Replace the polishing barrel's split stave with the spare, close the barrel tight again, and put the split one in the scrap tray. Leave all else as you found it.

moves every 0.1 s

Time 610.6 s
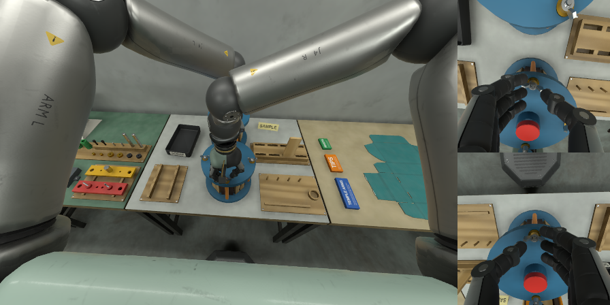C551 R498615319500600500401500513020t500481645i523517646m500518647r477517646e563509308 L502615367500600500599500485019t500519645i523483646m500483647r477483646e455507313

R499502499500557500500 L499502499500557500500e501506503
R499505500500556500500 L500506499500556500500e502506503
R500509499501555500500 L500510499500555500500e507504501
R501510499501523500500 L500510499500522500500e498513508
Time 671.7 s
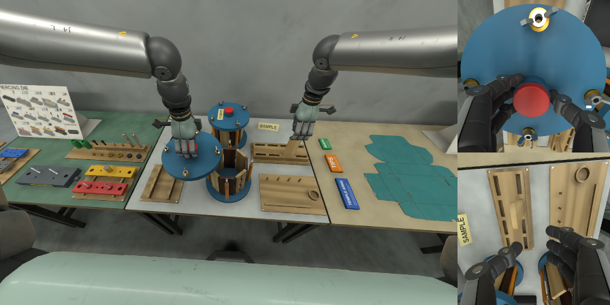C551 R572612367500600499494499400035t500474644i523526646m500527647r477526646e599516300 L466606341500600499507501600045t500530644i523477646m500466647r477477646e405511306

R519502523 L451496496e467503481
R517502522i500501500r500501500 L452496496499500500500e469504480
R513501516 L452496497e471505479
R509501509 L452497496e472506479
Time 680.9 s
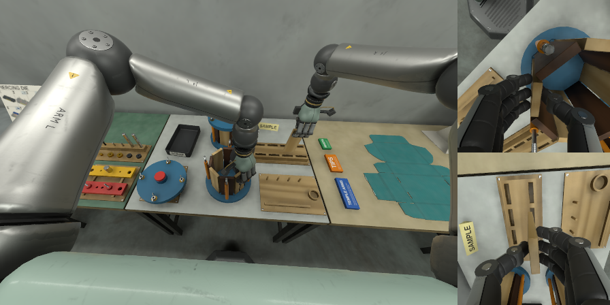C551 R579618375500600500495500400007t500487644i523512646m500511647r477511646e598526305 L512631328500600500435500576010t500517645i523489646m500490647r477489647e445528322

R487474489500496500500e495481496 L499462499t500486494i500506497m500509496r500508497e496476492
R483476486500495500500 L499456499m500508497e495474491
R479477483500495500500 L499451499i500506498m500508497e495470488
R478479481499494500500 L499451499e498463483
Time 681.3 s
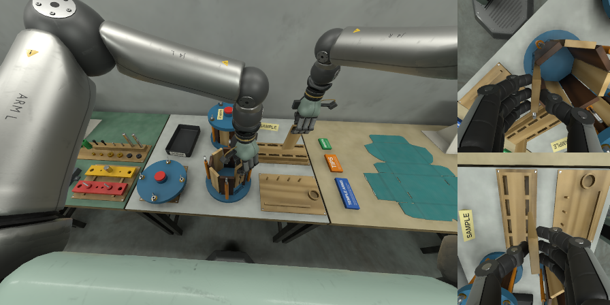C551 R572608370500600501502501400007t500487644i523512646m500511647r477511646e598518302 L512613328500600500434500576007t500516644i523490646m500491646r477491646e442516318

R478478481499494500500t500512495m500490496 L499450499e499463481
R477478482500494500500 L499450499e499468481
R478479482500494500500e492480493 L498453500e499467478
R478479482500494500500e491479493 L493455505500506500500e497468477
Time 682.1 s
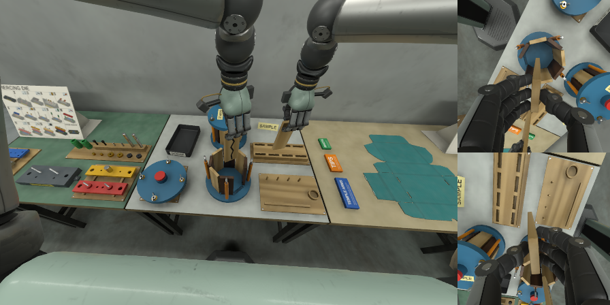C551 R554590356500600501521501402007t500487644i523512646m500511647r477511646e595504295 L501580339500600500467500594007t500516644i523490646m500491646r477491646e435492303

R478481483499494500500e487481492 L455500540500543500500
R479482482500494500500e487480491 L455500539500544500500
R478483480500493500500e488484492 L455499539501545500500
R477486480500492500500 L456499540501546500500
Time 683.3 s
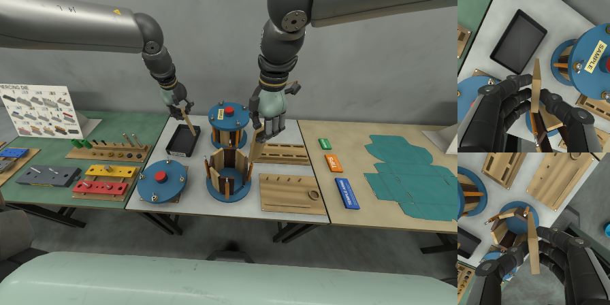C551 R524580333500600500556500417007t500487644i523512646m500511647r477511646e584491290 L451600385503595530595487530007t500516644i523490646m500491646r477491646e406509306

R481503485500492500500 L474541521521517505500e455551499
R485506488500494500500 L474541521522516506500e458554495
R490509491500496500500 L474540520521515507500e463555492
R493511493500497501500 L476538518520513507500e471547491
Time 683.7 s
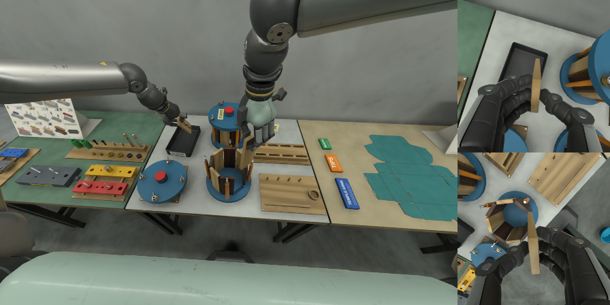C551 R517582328501600500564500423007t500487644i523512646m500511647r477511646e581491291 L440618396506583556600491503007t500516644i523490646m500491646r477491646e388531304

R495511494 L480531515517511507500
R498512495 L487522510513508505500
R499511496 L494510505508504503500
R500507497 L499503501
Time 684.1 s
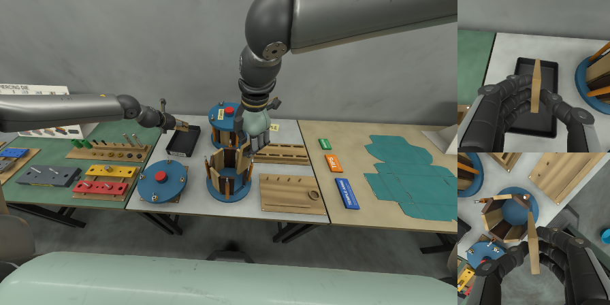C551 R515588327500600500565500424007t500487644i523512646m500511647r477511646e580494294 L433628401507572569600500490007t500516644i523490646m500491646r477491646e382541301

R500502498500500500500 L501500499502500500500m500509496
Rm500489495
L501498499
L502499500
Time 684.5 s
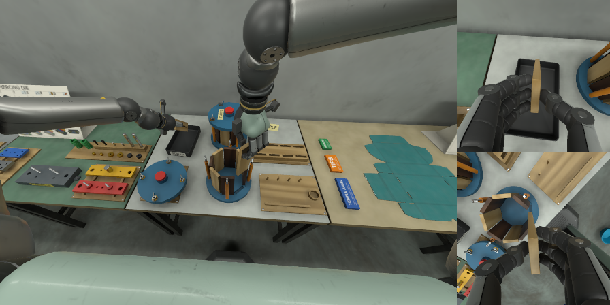C551 R514589327500600500565500424007t500487644i523512646m500511647r477511646e579494294 L432629401507571570600500490007t500516644i523490646m500491646r477491646e382541301

R501506499500499499500 L504506501500501500500
R500515499499498498500 L505515502500502500500
R499522499500498498500 L506521503
R499524499501499498500 L506523502500501500500
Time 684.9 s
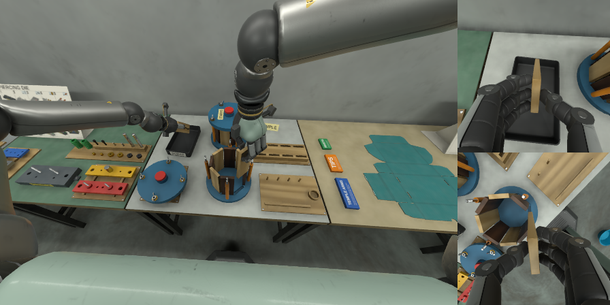C551 R514593327502600499566498425007t500487644i523512646m500511647r477511646e577496297 L433633403508571570599500489007t500516644i523490646m500491646r477491646e384544303

R500526497501499499500 L505522497499501500500
R501528496502499500500 L503520492497501500500
R501529496e495513510 L501519487494501501500
R501528497502500500500 L500517485491501501500
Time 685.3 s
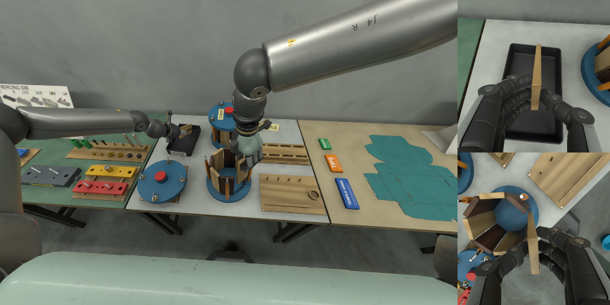C551 R514605326503600501567499426007t500486644i523512646m500511647r477511646e575502302 L435643401509573568599500487007t500516644i523490646m500491646r477491646e386548305

R501528497503500500500 L499519486490500501500
R501528496503500500500 L499521491490500502500
R501529496502500500500 L501523495490500502500
R501526497502500501500 L502522499491500501500i500503499m500510496r500504499
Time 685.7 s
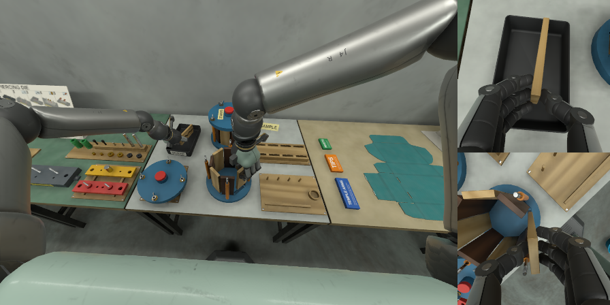C551 R514619325504600505567501426007t500486644i523512646m500511647r477511646e573508306 L435653396507583555599500487007t500515644i523491645m500491646r477494645e390550308

R501522497502500501500 L501522499492500501500
R501515498 L501519500493500501500r500504498e514516509
R501507498501500500500 L501511499
L500503499m500513495
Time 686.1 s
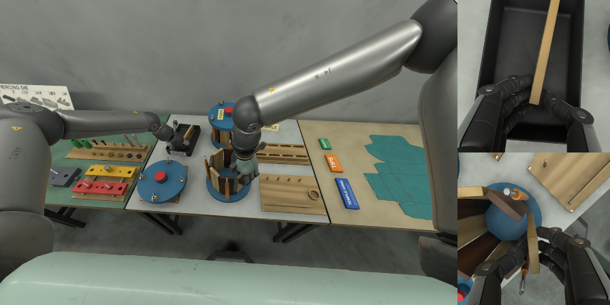C551 R514627325503600506567502426007t500486644i523512646m500511647r477511646e571513309 L435662396507588547599500487007t500514643i523491645m500490647r477497644e394555311

hold
hold
R501500500
hold
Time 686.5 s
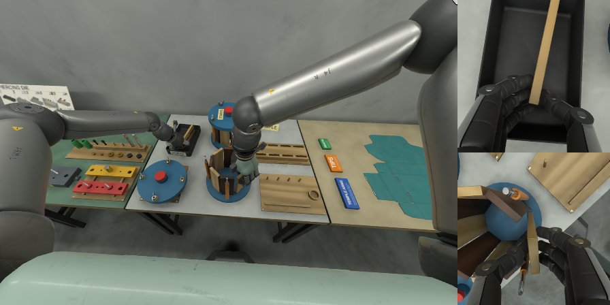C551 R514627325503600507567503426007t500486644i523512646m500511647r477511646e571513309 L435662397507588547599500487007t500514643i523491645m500489647r477498643e394555312

R500500499 Lt500494498i500502499m500507497
R500502499 L500500499t500499500i500501500m500501500
R500503500501501501500 L500499499t500501500i500499500m500499500r500499500
R500504501501502501500
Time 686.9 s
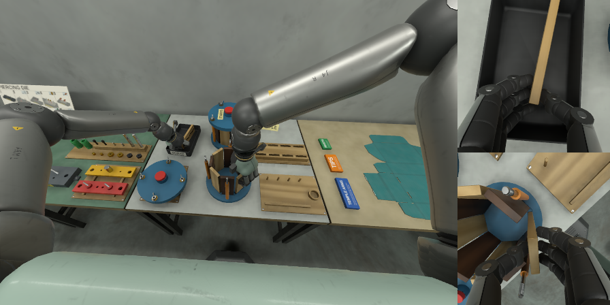C551 R513628325503600507567503425007t500486644i523512646m500511647r477511646e571514309 L435662397507588547599500487009t500515644i523491646m500488647r477498643e394555312

R500504500 L500498499t500501500i500498500m500499500r500498500
R500505499 Lt500501500i500498500r500498500
R500506499 L500493497t500505500i500495500m500496500r500495501
R501505499 L500484493t500511500i500490500m500489499r500485502
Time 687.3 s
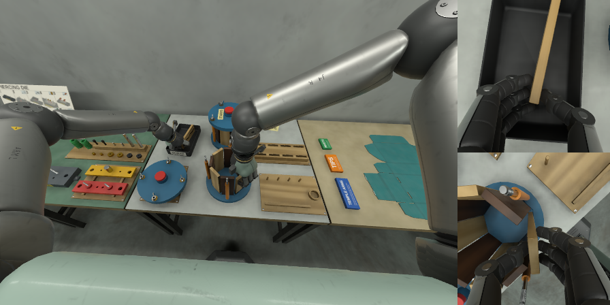C551 R513631325503600507566504425007t500486644i523512646m500511647r477511646e571515310 L435661396506588547599500487012t500517644i523488646m500487647r477496643e394554311

R500504498 L500473489500499500500t500514501i500487501m500487499r500481503
R499502497 L499465484499498500500t500514501i500485501m500486499r500479502
R499501498 L497462476496490496500t500514501i500486501m500487500r500482502
R500501500499500500500 L494469463491476490500t500514500i500486500m500488500r500484501
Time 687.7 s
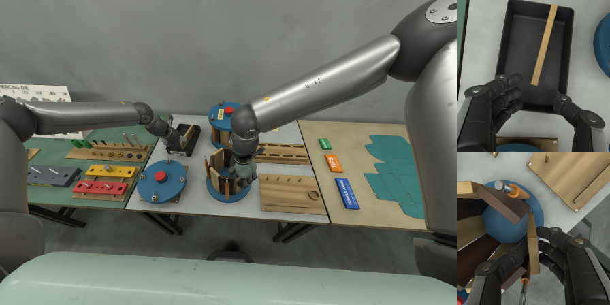C551 R513632325503600507566504425007t500486644i523512646m500511647r477511646e570517311 L434650391506589546599499490037t500529645i523475646m500474646r477477646e387547306

R500502503497500500500 L491476452486463485500t500514500i500487500m500488500r500486500
R500503506495500500500 L489482446483454484500t500513500i500487500m500488500r500487500
R501503507494500500500 L489488444482450486500t500513500i500488500m500488500r500487500e488495487
R502502506495500500500e497504502 L490495445483450489500t500510500i500490500m500490500r500490500
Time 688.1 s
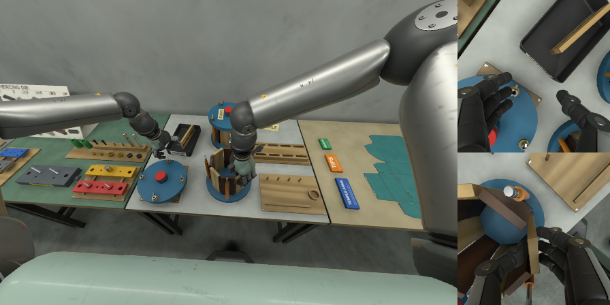C551 R512633327503600502566499425007t500486644i523512646m500511647r477511646e570519312 L429641370504595530586482547066t500544645i523460647m500460647r477460647e379544298

R502501505496500500500e497502502 L490500445483450492500t500506500
R501501503e497502502 L490505446484451495500t500502500
R501501500499500500500e498502501 L491508454486458498500
L494507465489468499500t500499500
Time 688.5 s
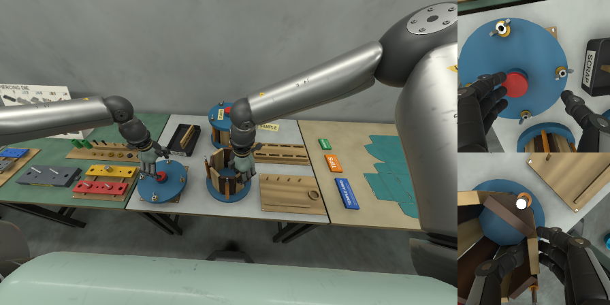C551 R513634330503600497566496425007t500486644i523511646m500511646r477511646e569519312 L424642347501600508531492595080t500550645i523452647m500452647r477453647e374545293

L496504478493480500500
L499501490497491501500
hold
hold
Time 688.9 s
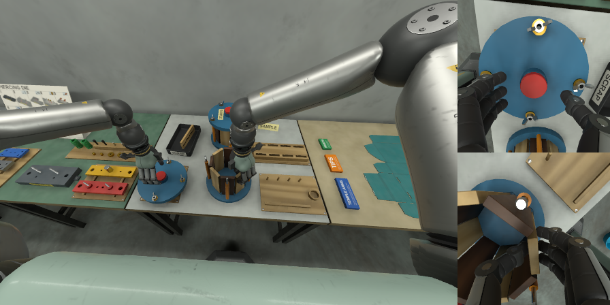C551 R513634330503600496566495425007t500486644i523511646m500511646r477511646e569519312 L423643340500600500506500600080t500550645i523452647m500452647r477453647e373546292

hold
hold
hold
L503499499
hold
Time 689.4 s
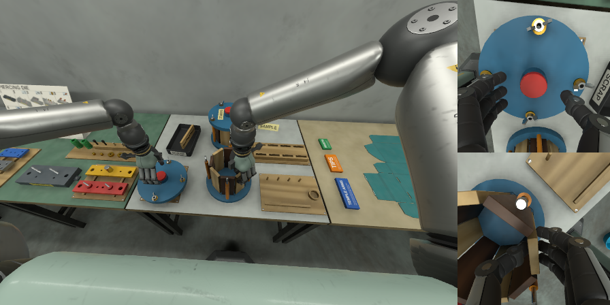C551 R513634330503600496566495425007t500486644i523512646m500511646r477511646e569519312 L423644340500600500506500600080t500550645i523452647m500452647r477453647e374546292

hold
hold
R501500499t500506498i500496499m500494498r500497499 L501511500t500497500i500503500m500503500r500503500
Rt500501500i500499500m500499500r500499500 L500523501t500493500i500507500m500507500r500507500
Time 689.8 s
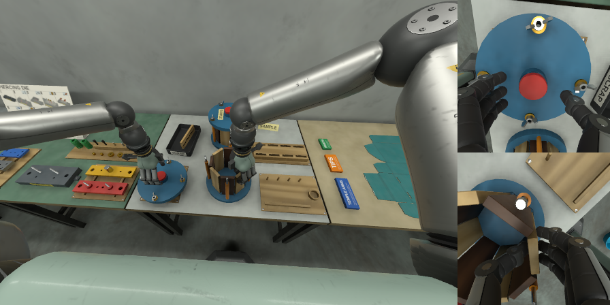C551 R513634330503600496566495425007t500486644i523512646m500511647r477511646e569519312 L423647340500600500506500600078t500549645i523453647m500453647r477454647e374547293

R501499499t500499500i500501500m500501500r500501500 L500526500t500490500i500510500m500510500r500510500
L500521500t500489500i500512500m500511500r500512500
R501498499t500499500i500501500m500501500r500501500 L501511499i500512500m500512500r500512500
R501497498i500502500m500501500r500502500 Lt500491500i500512500m500512500r500512500
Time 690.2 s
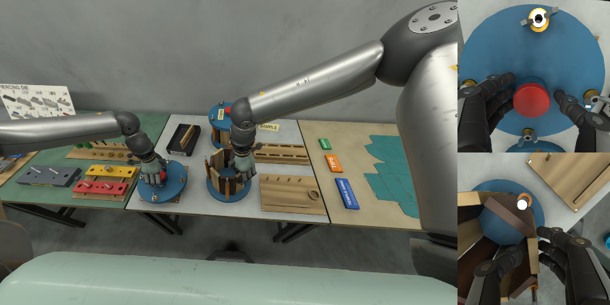C551 R513634329503600496566495425011t500484645i523513646m500513647r477513646e569519312 L423655340500600500506500600056t500539645i523466647m500465647r477466647e375551294

R501490498t500496500i500505500m500505500r500505500 L501499498t500490500i500510500m500507500r500510500
R501482499t500490500i500509500m500510500r500509500 Lt500489500i500505500m500499500r500505500
R501474500t500488500i500511500m500512499r500511500 Lt500495500i500504500r500504500
R501469499500501500500t500492500 Lt500494498i500503499m500506499r500503499
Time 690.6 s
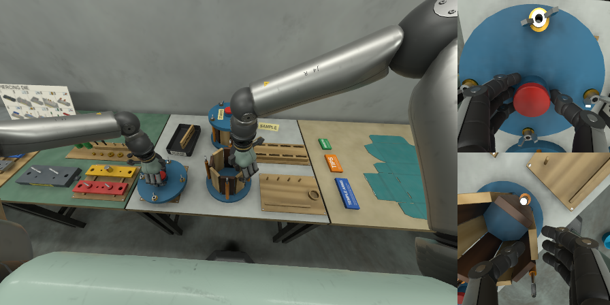C551 R513625330503600497566496425028t500476645i523522646m500522646r477522646e570515310 L423655340500600500506500600049t500531645i523474647m500464647r477474647e375551294

R502467499t500495500m500505500 Lt500479493i500511497m500517497r500511497
R506469500500503500500 Lt500465485i500518494m500526494r500519494
R517475504500510500500 Lt500462481i500519493m500527492r500520493
R530482508501517500500e526492489 Lt500461481i500519494m500528492r500520493
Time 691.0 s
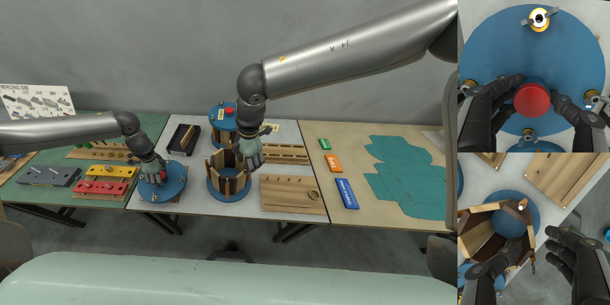C551 R518613331503600497558496418035t500473645i523525646m500525647r477525646e576508306 L423655340500600500506500600045t500530644i523478645m500467646r477477646e376551295

R539488510502522500500e531496489 Lt500462483i500517495r500519494
R543492511502524500500e534500489 Lt500464483m500527493r500518494
R542494510502524501500e532503490 Lt500465484i500516495
R542494511502524501500 Lt500465485m500526494r500517495
